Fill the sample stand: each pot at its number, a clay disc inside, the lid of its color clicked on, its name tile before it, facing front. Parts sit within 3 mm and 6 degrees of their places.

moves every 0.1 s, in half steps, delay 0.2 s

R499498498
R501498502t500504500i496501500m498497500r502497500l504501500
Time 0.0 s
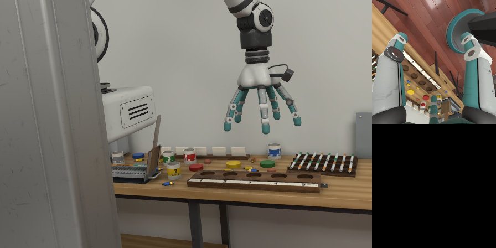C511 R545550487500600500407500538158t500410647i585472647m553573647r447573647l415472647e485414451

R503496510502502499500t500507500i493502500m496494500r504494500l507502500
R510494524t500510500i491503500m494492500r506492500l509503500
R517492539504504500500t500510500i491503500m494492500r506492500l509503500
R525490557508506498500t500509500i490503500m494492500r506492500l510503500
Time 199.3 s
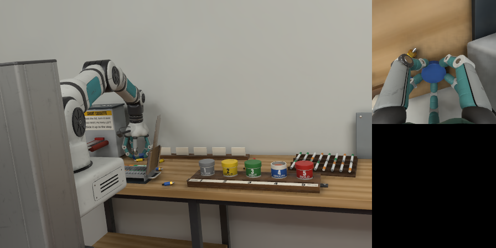C511 R440607649494599508507492599049t500468646i530490646m519526646r480527646l469490646e432515546

R517440482498494501500
R530440472498492501500
R544444461498492501500
R554454451497490502500
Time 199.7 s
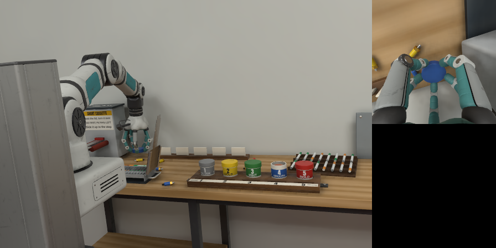C511 R441598647493600507504493600049t500468646i530490646m519526646r480527646l469490646e433509544

R567464441496488500500
R575474435496488500500
R580482431496486500500
R581488430496486500500
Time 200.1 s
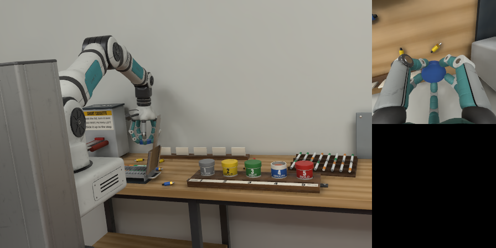C511 R452588638492600505496495600049t500468646i530490646m519526646r480527646l469490646e438496538

R582492427496486500500
R582496427496484500500
R581498430496484500500
R581498430496484500500
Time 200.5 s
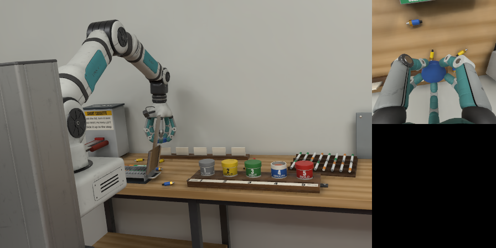C511 R470586623491600502486497599049t500468646i530490646m519526646r480527646l469490646e446487531

R581496430496484500500
R581496430496484500500
R582498427494484501500
R582498427493484500500
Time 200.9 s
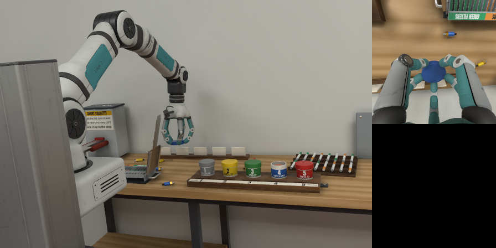C511 R487585608491600498474500597049t500468646i530490646m519526646r480527646l469490646e453482524

R581498430495484499500
R580498431496484500500
R581498430496484500500
R581498430496484500500
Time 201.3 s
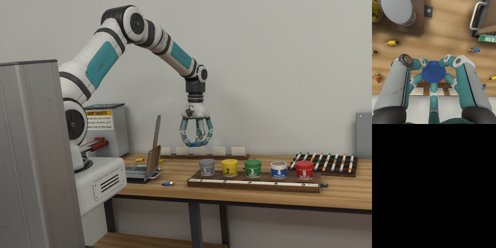C511 R503585594491599493464503593049t500468646i530490646m519526646r480527646l469490646e460480519

R581496430496484500500
R578496429496484500500
R578498429496484500500
R578500429495484499500
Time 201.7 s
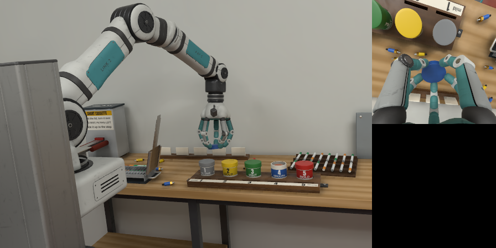C511 R523585577491599489451506587049t500468646i530490646m519526646r480527646l469490646e468481513

R580498431497486499500
R580498431497486499500
R580500428496486500500
R578502429496486500500
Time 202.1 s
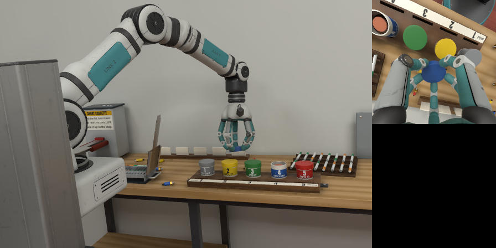C511 R540585562492599485441508581049t500468646i530490646m519526646r480527646l469490646e475483508

R573502435497488499500
R563504443497490499500
R550506451497492499500
R535508462
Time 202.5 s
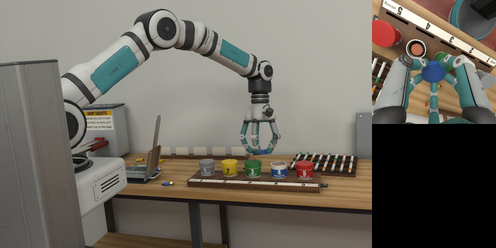C511 R555586549493598482434509575049t500468646i530490646m519526646r480527646l469490646e484488503

R520510476499498498500
R509512488499498498500
R500508496
R498502497
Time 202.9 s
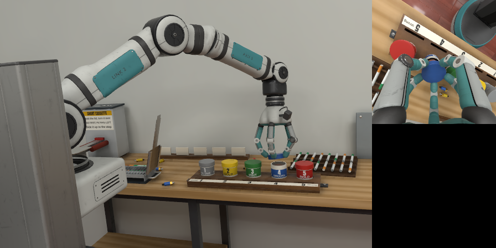C511 R566588539494598480431510571049t500468646i530490646m519526646r480527646l469490646e488492501

hold
R497498499
hold
hold
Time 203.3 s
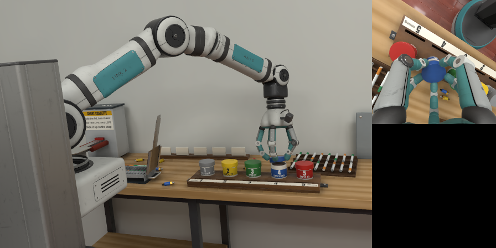C511 R567590538494598480430510571049t500468646i530490646m519526646r480527646l469490646e489492501

hold
hold
R496496500
hold
Ri479505490m487483491r513483491l520508491
R497498499
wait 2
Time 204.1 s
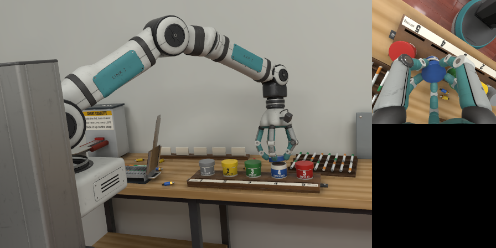C511 R566589538494598480430510571049t500468646i530490646m519526646r481527646l469490646e488492501

R497504499
R499510498
R501510497
R500506496
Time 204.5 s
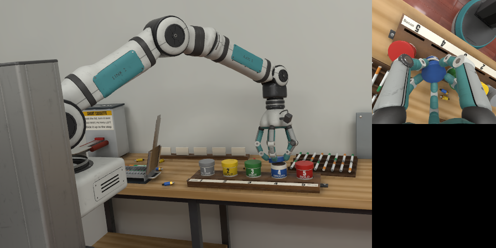C511 R566590538494598480430510571049t500468646i530489646m519526646r481527646l469490646e488492501

R499502491504498500500i479507490r512483491l521506491
R497502488510498501500
R497502488521500504500
R499504491528502504500
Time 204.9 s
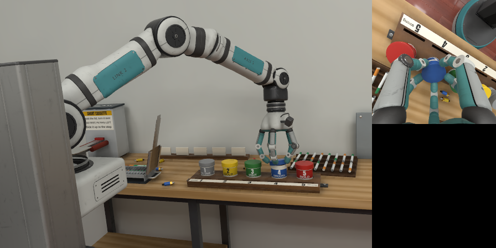C511 R566592538494598482430509571049t500468646i530490646m519526646r481527646l469490646e489492501

R501504495524500504500
R499504498515500502500
hold
hold
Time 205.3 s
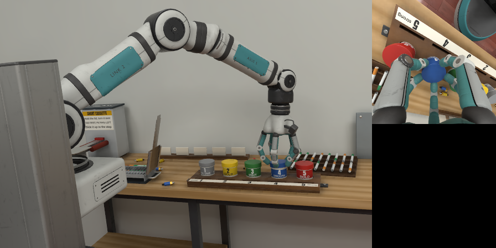C511 R567593537492600499430495571049t500468646i530490646m519527646r480527646l469490646e489489495

hold
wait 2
R496500498
hold
hold
